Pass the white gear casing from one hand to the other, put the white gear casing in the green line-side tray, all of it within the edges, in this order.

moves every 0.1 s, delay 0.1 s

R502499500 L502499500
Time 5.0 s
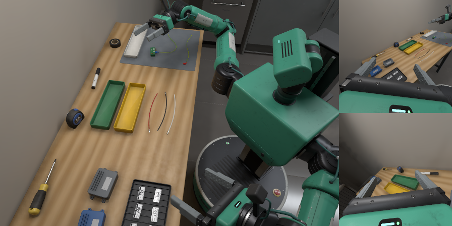C553 R470645461423517439446534577110e577688536 L513630300429534561570532564110e586697251

R501497500 L502497500
R501491500e499492500 L501492500e500493500
R501484500e500484500 L501485500e500486500
R502477500e500478500 L502477500e499479500
R502474500e497477501 L502474500e499476500
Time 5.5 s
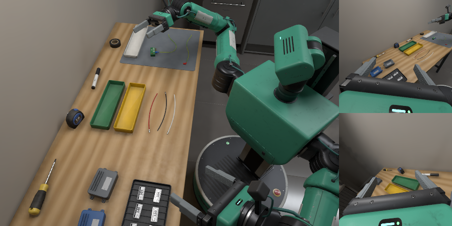C553 R470640461423517439446534577110e577685536 L513626300429534561570531564110e586694251

R502475499e498477500 L501475500e499477500
R501477500e499478500 L501477500e500478500
R501477500e500477500 L502477500e500479500
R502477500e499478500 L502477500e500479500
R502478500e500479500 L502479500e500481500
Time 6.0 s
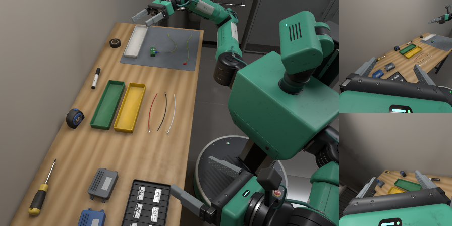C553 R470628461423517439446534577110e576673536 L513613301429534561570531564110e585681251

R502479500e500479500 L502479499e500481500
R501481500e500481500 L502481499e500482500
R501481500e500481500 L502482500e500483500
R502481500e499482500 L501482500e500483500
R502484500e501484500 L501485500e501486500
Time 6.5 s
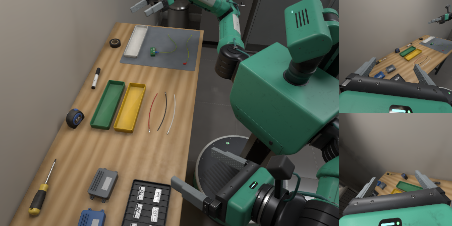C553 R470618461423517439446534577110e576663536 L513603300429534561570531564110e585671251

Re502489499 L502491500e502492500
hold
R502499499
hold
hold
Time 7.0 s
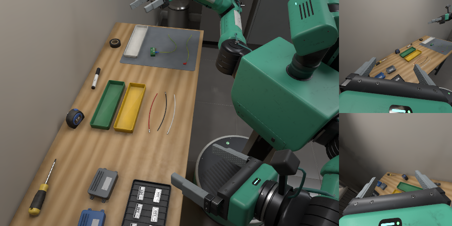C553 R471615461423517439446534577110e577659536 L513600300429534561570531564110e586667251

L501506508500502499488
L500513516499505498481
L498521526498507497500
L498527532497509497494
L498532538497511496500
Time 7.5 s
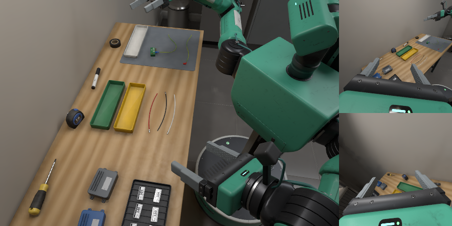C553 R470615461423517439446534577110e577658536 L512607308435537566576530558085e584670253

L497534540497512495494
L497535541497512495500
L497535541497512495493e483518519
L498534541497512495500
L498534541497512495494
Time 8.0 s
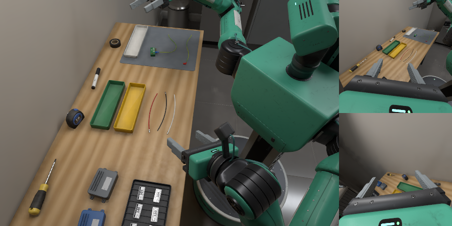C553 R470615461423517439446534577110e577658536 L510626330453546575588526539072e577679261

L498535540497512495500
L498535539497512495494
L497535539497512495500
L497534540497512495493
L498534540497511495500
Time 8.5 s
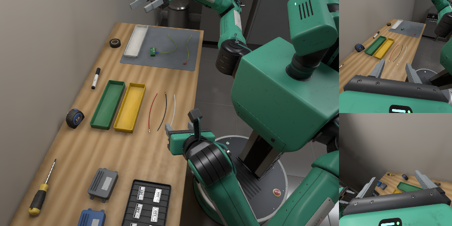C553 R470615461423517439446534577110e577658536 L507644351475554581597519517053e569687271

L498534539497511495494e485514527
L498534539497512495500
L497534539497512495494
L497534539497511495500
L497534538497511496493
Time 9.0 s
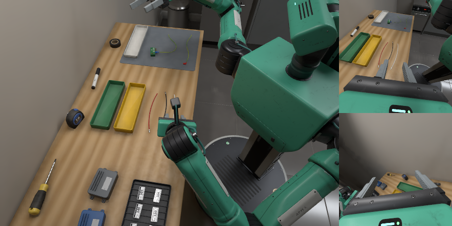C553 R470615461423517439446534577110e577658536 L505663372498560580599510495041e561693284

L498536537497512496500
L499537536497511496494
L500540532498509496500
L501543527498507497500
L502541520e504519517
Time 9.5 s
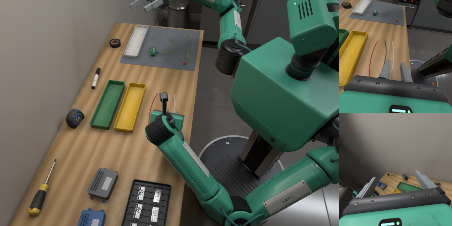C553 R470615461423517439446534577110e577658536 L503683391519562576597501475028e556697298

L503534514500501500500
L503525509
L503517505
L502509502
hold
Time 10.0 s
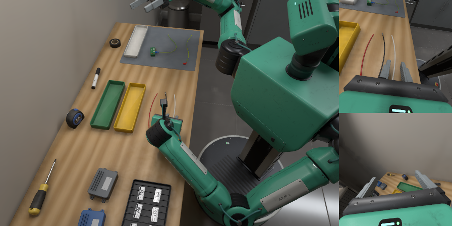C553 R470615461423517439446534577110e577658536 L504698397521562575596500473028e559705303

hold
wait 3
L502498499
L503497499
hold
hold
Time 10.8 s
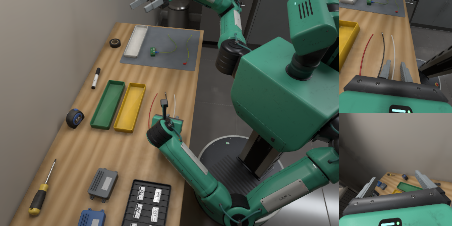C553 R470615461423517439446534577110e577658536 L505698397521563575596500474028e559706303

hold
L501501500
L501503500
L501504499
L502505499
L502505500
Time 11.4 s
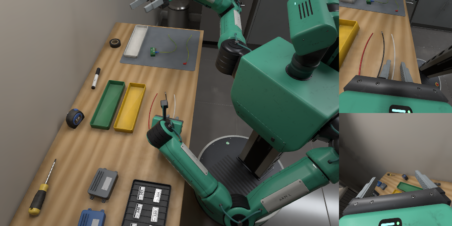C553 R470615461423517439446534577110e577658536 L504700397521563575596500473028e559706303

L502505500
L501504499
L501504499
L501505500
L502505500
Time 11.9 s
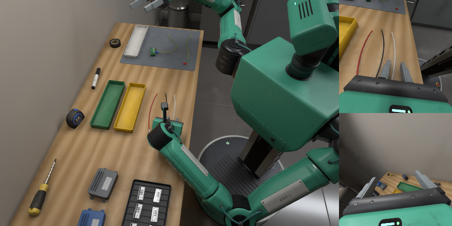C553 R470615461423517439446534577110e577658536 L505702397521563575596500474028e560707303

L502505500
L501505500
L501499500
hold
hold
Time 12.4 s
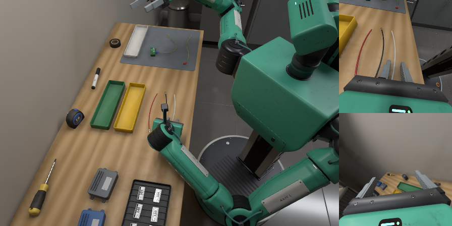C553 R471615461423517439446534577110e577658536 L505704397521562575596500474028e561708303

hold
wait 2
L501499500500500500472
hold
L501500500
hold
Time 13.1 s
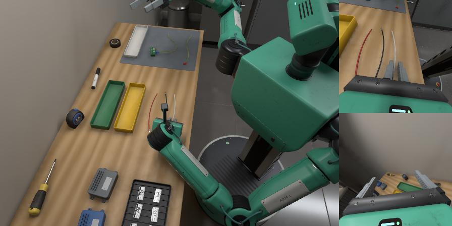C553 R470615461423517439446534577110e577658536 L505704397521562575596500474003e561708303

hold
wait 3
R504505496502498500496 L502491500
R507512491505495500492 L501482500
R509519487507492500500 L500471500500499501500
R511524484509489499497 L497464501500498500500
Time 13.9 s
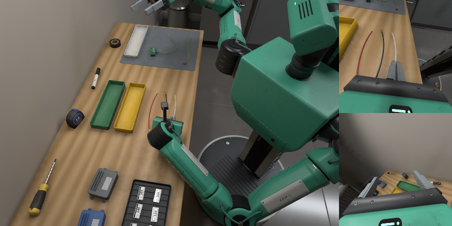C553 R472618459425519437444531577102e577659536 L505700397521563575596500474002e560706303

R513528482511488499500 L489461502500496500500
R514530481512487499496 L480462504500494500500
R515532480512487499500 L471467505500493500500
R515532480512487499496 L466474507500493501500
R515532480512487499500e490504500 L466482506500494501500
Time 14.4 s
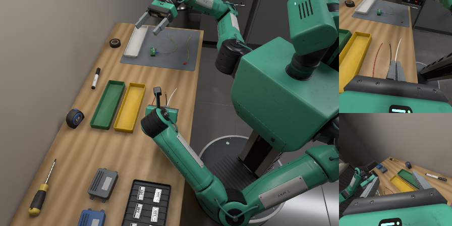C553 R477633450440533427429518568095e573665536 L496682398515563576598500481002e551694305

R514532481512487499496e488502501 L470488506500495501500e487473507
R514532481512487499500e488499501 L477492504500496500500e490476503
R515531481512487498497e488496501 L485494502500497501500e493486504
R516531481512486498500 L493497501
R515531483512487499496
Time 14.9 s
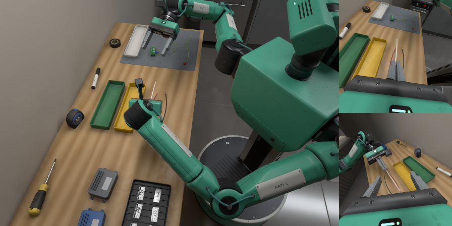C553 R484650439458550424414507551084e568665536 L482676401509563577599500489002e545683309

R513528485511488499500
R511523487509490499496
R508517490507493500500
R506511493505496500500
R504505497502498500500
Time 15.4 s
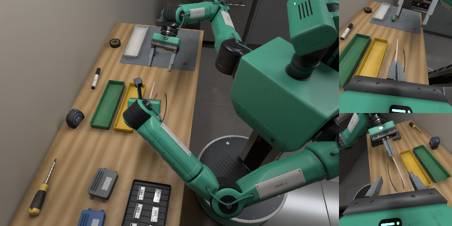C553 R490664432474564428406500534076e562661537 L481676401508563577599500489002e545683309

hold
hold
hold
hold
hold
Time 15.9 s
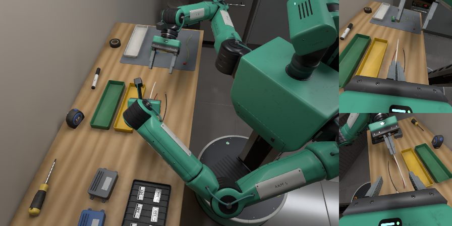C553 R491666431475565429405500532076e561660537 L481676401508563577599500489002e545683309

R502498499
hold
R502498499
hold
hold
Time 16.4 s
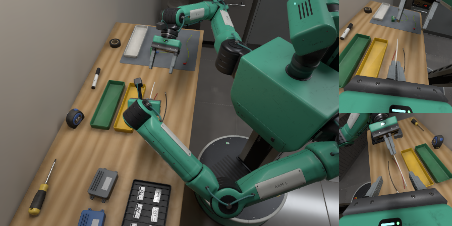C553 R491666431475565429405500533076e561660537 L481676401508563577599500489002e545683309

hold
hold
hold
R501499499500499500492
R499502494499497500500
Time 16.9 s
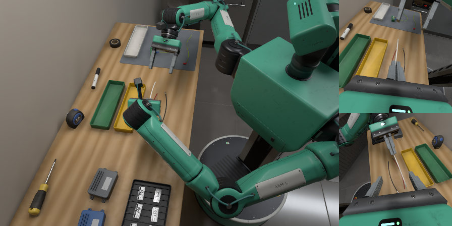C553 R491666431475565429405500533076e561660537 L481676401508563577599500489002e545683309

R495505488498495501491
R491508481496493501500e475502498
R488510476495490501490
R487514472494488502500
R488516471494488502491
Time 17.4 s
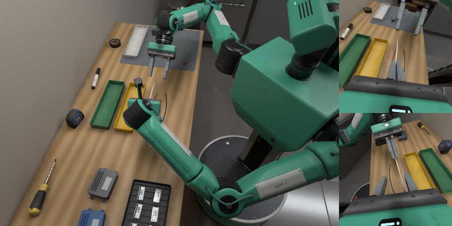C553 R487669424483562423402501522049e551660536 L481676401508563577599501489002e545682309

R492517474496492501500
R496517479499497500490
R499514486
R500509491
R501504496500501501500
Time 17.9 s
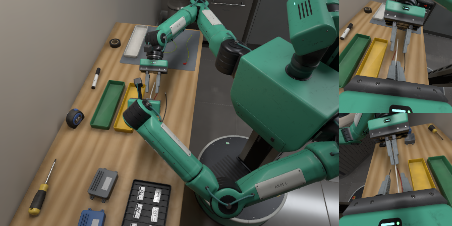C553 R482679411492557418400500510030e537657534 L481676401508563577599500489002e545683309

hold
hold
R501499500500500500470
hold
hold
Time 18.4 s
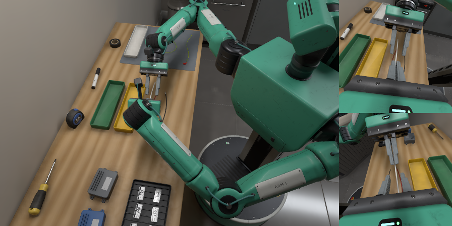C553 R482680410491557418401500511019e536657534 L481676401508563577599500489002e545683309

hold
R502498499
hold
hold
hold
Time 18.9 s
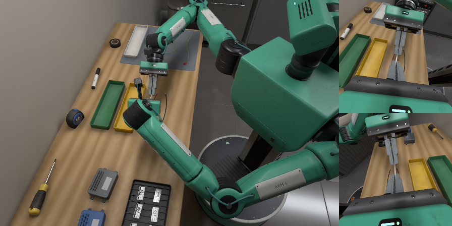C553 R482680410491557418401500511002e536657534 L481676401508563577599500489002e545682309

hold
L501499500500500500523
hold
hold
R501499500
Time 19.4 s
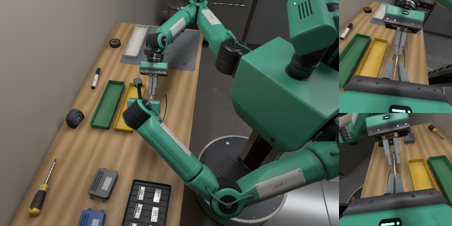C553 R482680410491557418401500511002e536657534 L481676401508563577599500489025e545682309

R497499501 L501495497500500500525
R488499502 L501488493
R478499504502501501500e486502496 L500481486500500500534
R468499505503501501500 L499475478
R460498507504501501500 L498472471500500500539
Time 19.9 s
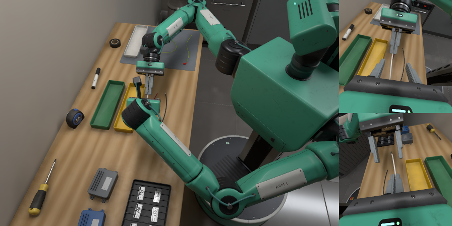C553 R477680411491558419401499511002e533657533 L481672399508563577599500489071e545680308

R454498508504502501500 L497470465
R453499508504502501500 L497473461
R452499508505502501500 L497474459
R453502508505502502500 L498477460
R454508508505502502500 L498480465
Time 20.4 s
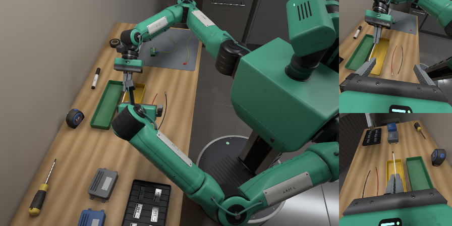C553 R453680415489564424401498513002e519655527 L479658380508563577599500489110e546671299

R461516508504502502500 L499484473
R472523506503502501500 L499489481
R483524503 L500493488
R491520501
R496512500 L502498498
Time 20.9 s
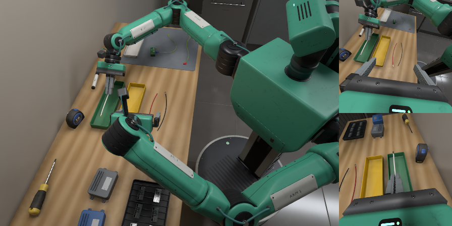C553 R435689419486568428401495515002e510653522 L478651367508563577599500489110e547666294

R500505501
hold
hold
hold
hold
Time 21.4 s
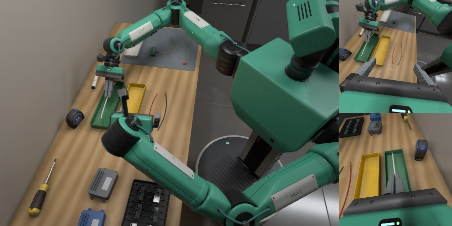C553 R433693419485568428401495515002e510653522 L478651366509563577599500489110e547666294

hold
L502499501
hold
hold
hold
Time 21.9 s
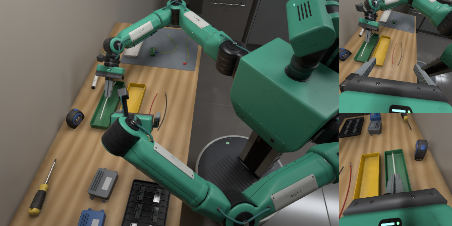C553 R433693419485568428401495515002e510653522 L478651367509563577599500489110e547666294

R502501499
R502504499
R502507499
R503509500
R503511500
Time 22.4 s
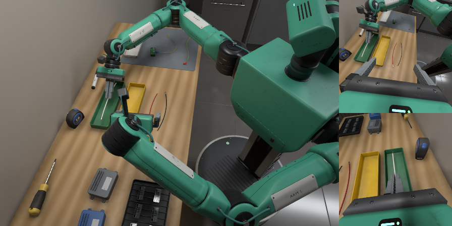C553 R434696419486568428401495515002e510653522 L478651367509563577599500489110e547666294

R503511500
R501509499
R499506500
R498503500
R498501500
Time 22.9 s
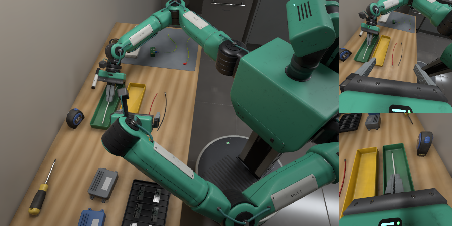C553 R434701419486568428401495515002e509653522 L478651367509563577599500489110e547666294

R499499500
hold
hold
hold
hold
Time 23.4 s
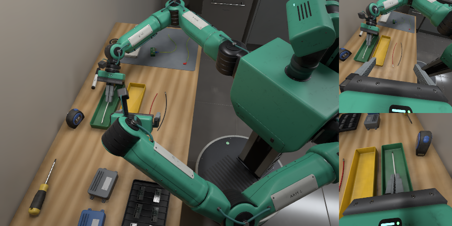C553 R433701419485568428401495515002e509653521 L478651367509563577599500489110e547666294

hold
R501499500500500500515
hold
hold
hold
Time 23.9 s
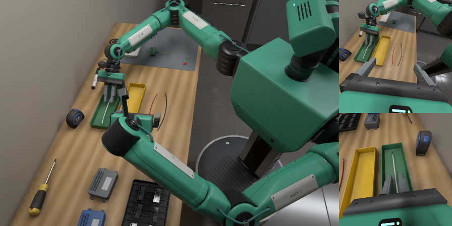C553 R433701419486568428401495515017e509653521 L478651367509563577599500489110e547666294

R502493500
R502484500
R503472500
R505462500
R513457501500500501533
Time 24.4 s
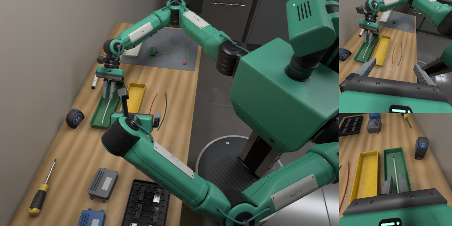C553 R433693419485568428401495515017e509653522 L478651367509563577599500489110e547666294

R525457502e512504507 Le499498502
R533462502501500500540
R533469503500500500535
R528479502500500500540
R520484501500499500530
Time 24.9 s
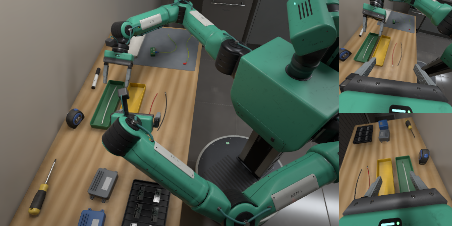C553 R446674420484568428401494516090e516654526 L478651367509563577599500489110e547666294

R512490500
R506495500
hold
hold
hold
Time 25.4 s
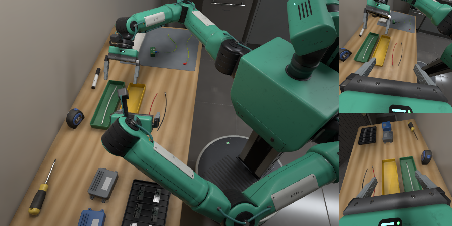C553 R450671421485568428401494515110e519655527 L478651367509563577599500489110e547666294

hold
hold
hold
hold
hold
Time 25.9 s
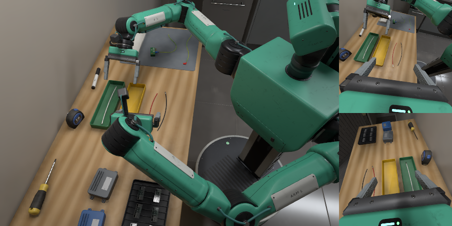C553 R450671421485568428401495515110e519655527 L478651367509563577599500489110e547666294

done
